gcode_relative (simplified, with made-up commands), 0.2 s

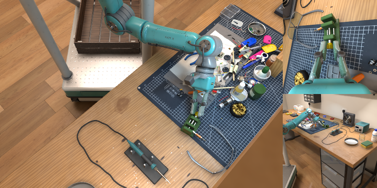R 783 438 32, 75 -12 -65, -49 -76 -43, 16. Camera 1132 247 858, -45 -1 -89, -1 100 -1

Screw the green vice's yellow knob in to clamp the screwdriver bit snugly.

G91 G1 X0.0 Y-0.8 Z-0.8 A2.8 B-1.8 C0.2 S31.7
